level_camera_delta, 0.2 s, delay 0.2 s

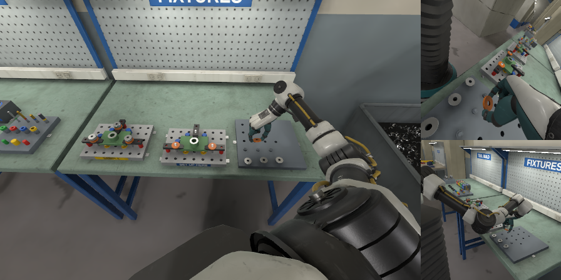R 200 588 495, 3 99 -10, -99 1 -15, 18, tips 15 24 124, 16 69 125, 6 45 63, -10 41 57, -22 41 52. Base. Head -30 50. Camera 1535, 0 77 64, 100 0 0

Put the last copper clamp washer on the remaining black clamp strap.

R410470518519506502485t501514497i501487497m500500500r499501499l500501499 B500500500
